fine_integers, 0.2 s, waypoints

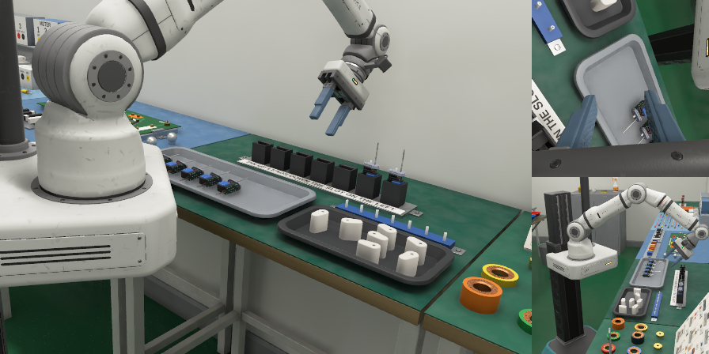R 509 252 964, -56 -40 -73, -74 -15 65, 47. Base. Camera 97 -739 1212, 27 90 -33, 96 -26 7
50895,25193,96397,19409,-14215,-3024,4674,0,0,0

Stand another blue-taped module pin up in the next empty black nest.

47178,26073,95244,22082,-9792,-5201,4673,1,0,3
